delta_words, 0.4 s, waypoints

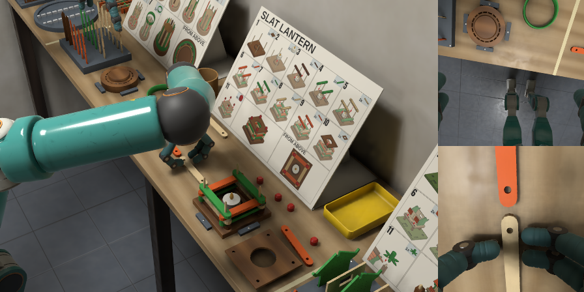R -76 944 1074, 0 100 0, 85 0 53, 19, tips 0 -19 129, 12 17 131, -12 17 131. L -283 690 1327, 0 100 0, 63 0 -77, 126, tips 0 75 145, 12 -74 147, -12 -74 147. Base. Camera 953, 0 64 77, 100 0 0

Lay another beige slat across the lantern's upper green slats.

R down 5 tipaway 0 close 6t500506500i500495500m500495500 L right 0
